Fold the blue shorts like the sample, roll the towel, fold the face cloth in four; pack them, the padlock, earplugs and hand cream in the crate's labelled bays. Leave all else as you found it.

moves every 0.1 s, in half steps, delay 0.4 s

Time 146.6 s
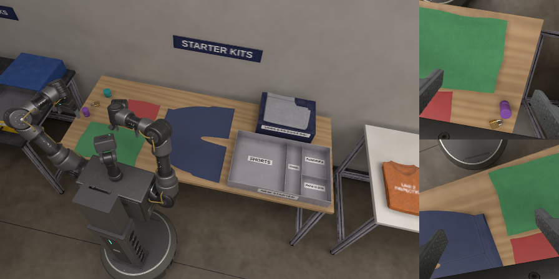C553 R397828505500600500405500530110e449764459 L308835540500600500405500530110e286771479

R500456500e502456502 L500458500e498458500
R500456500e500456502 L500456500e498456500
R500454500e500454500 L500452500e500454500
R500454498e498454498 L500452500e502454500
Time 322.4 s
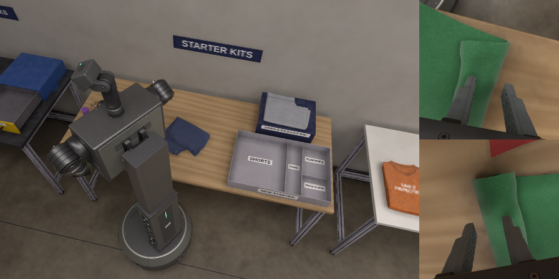C553 R341901568487599503597513479033e416831565 L332901526487599503403487521033e341842457

hold
hold
R500520500498500488500 L500520500498498488500
R500538500493500475500 L502538498495498475500e479490509
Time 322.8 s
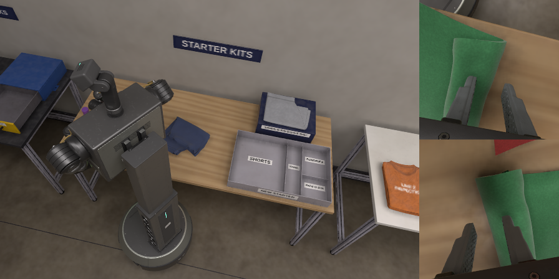C553 R338902568501600500598499479033e399822563 L329902526501600500402501521033e340840462

R498538500494500473500e404440461 L500542498494498471500e474486515
R496532503495500475500e408438451 L500534500496500473500
R504522499496498481500e437454461 L500520500496500483500
R511510493e470478480 L502508500499500492500
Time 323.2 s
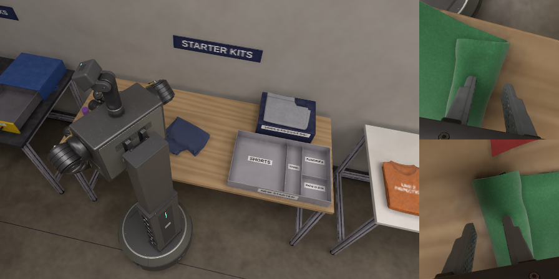C553 R339905568506600499598494479033e397821562 L330904526506600498402506520033e339839462

hold
hold
R500502502
L500502498
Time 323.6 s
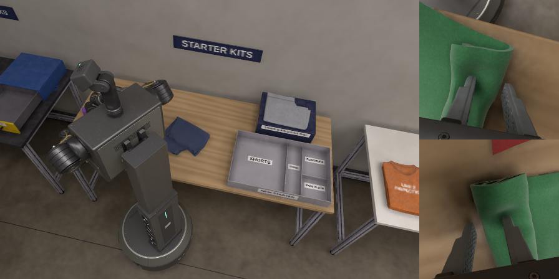C553 R339910568522597495595477481033e378808553 L330910526522597495405522520033e333835466

hold
R502502500
R502504500
hold
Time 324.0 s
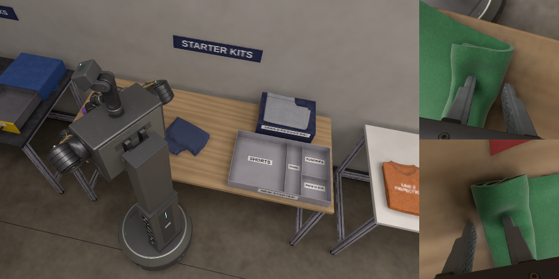C553 R339910568522598495596478481033e378809553 L330910526522597495405523520033e333835466

L500504498
R500502500
hold
R500504500
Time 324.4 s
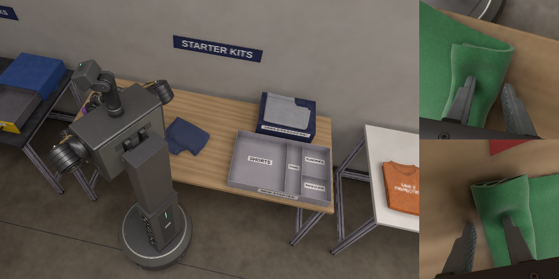C553 R339911568522598495596478481033e378809553 L330910526522597496405523520033e333835466

hold
hold
R504502501500500500495 L504502499500500502495
R506502499500500500489e512512504 L506502499500500502490
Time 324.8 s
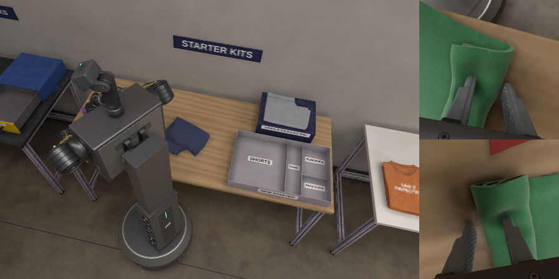C553 R339911568522598495596478480033e378809553 L330910526522597496405523520033e333836466

R508502499e517518506 L508502497
R506502499500500500493e519520507 L506502497500500502492
R506502499e518518504 L506502497
R506502499500500500492e518516504 L506502499498500500492
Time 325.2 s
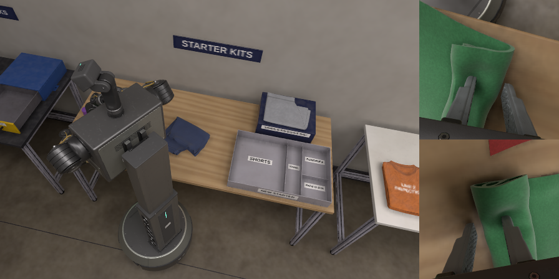C553 R340911568522597495595478480023e379810554 L331910526522597496405522520023e334836466

R508504499500500500492 L508504497498500500492
R508504501 L506504497500500500495
R506504501 L506504497500500500495
hold
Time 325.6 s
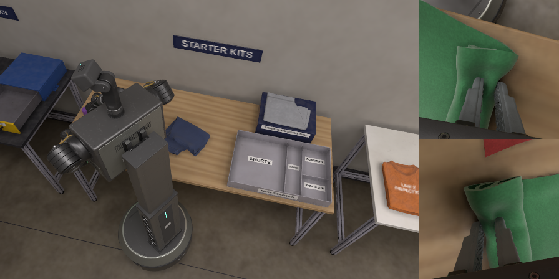C553 R341911568522597495595477480008e383813555 L332910526522598495404522519010e335836466

L502504498
hold
hold
hold
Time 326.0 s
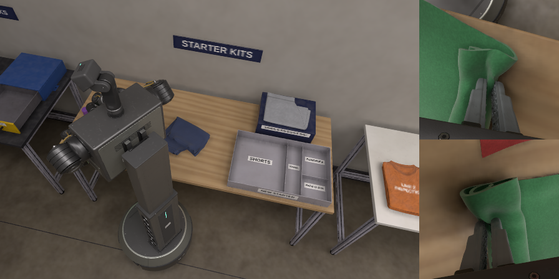C553 R342911568522597495595478480007e384814555 L333910526522597496404522519009e335836465

hold
R483502510504500515500 L485504506502500516500
R463498517506500529500 L468502512506502531500
R455496522507500539500 L457498517509502540500
R453492522509500540495 L459496519509502542500
R455492518509500540500 L461496517509500542500
R457492517509500540500 L464494515509500542500
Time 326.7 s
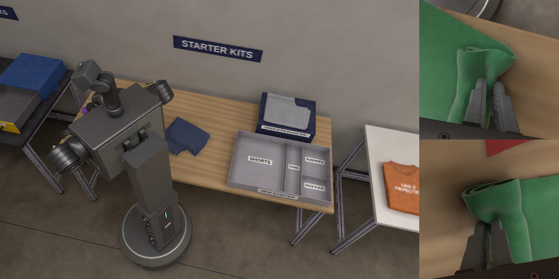C553 R338910569513599498597487480007e388817557 L330910527512599497403513520009e335837464

R462494515509500542500 L466494514509500540500
R466492516509500542500 L470492512509500540500
R483492510507500539500 L485492508509500538500
R497490504507500537500 L500492502509500536500
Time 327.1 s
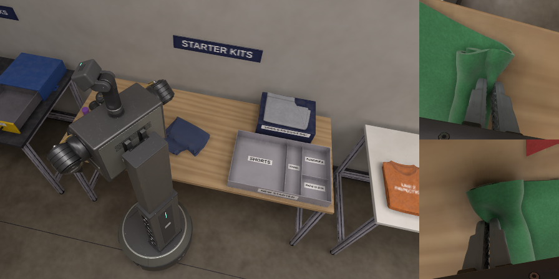C553 R329909573486599503597514480004e402825561 L322909531485599502403485521008e330838459

R508490497507500537500 L510492497507500535500
R513490496509500538500 L513490496507500535500
R517490494509500538500 L517492494507500535500
R519492492509500538500 L517492492507500535500
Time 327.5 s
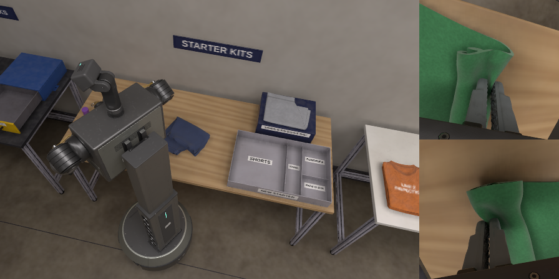C553 R325907575461592508590540481004e416832564 L319907532460591508411459519007e324836458

R521492491507500539500 L517494492507500535500
R525492491507500537500 L521494491508500533500
R538494487507500525500 L532494488505500523500
R551498483 L545498484
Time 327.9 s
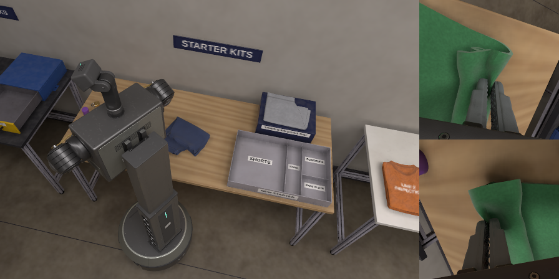C553 R329905574440579513577561484004e434837564 L322905531439578512424437516007e322833462

R557504481 L549504482
R555512481 L549512482
R549518484 L546518486
R542520487 L540520487
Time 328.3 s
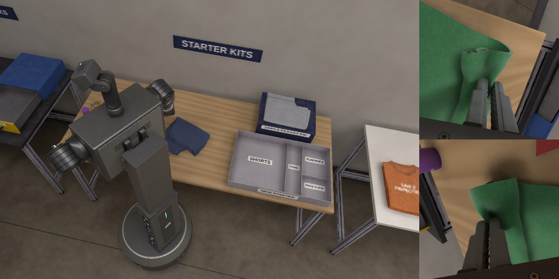C553 R334904572428567515566574486004e445839562 L327904530427566515435425514007e326832467

R525514493 L525512493
R510506497
L500502500
hold
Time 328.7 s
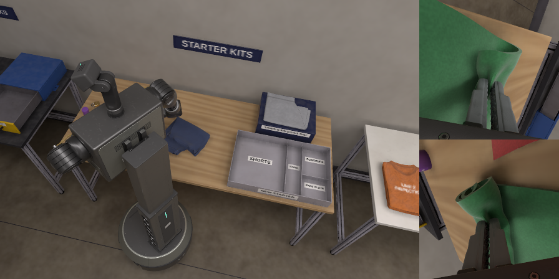C553 R345907568427567515566574486004e456840561 L336907526427566515435425514007e331834467

hold
hold
R506502497 L500500498
R515502496 L501500496500500498500
